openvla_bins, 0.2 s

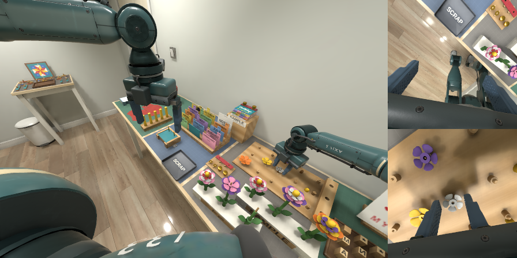R 400 181 600, 0 79 61, 42 56 -72, 40. L -99 -17 361, 0 79 62, 94 21 -26, 110. Base. Camera 551, 0 -79 -62

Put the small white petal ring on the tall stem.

128 128 128 128 128 128 88 128 128 128 128 128 128 255 128 128 128
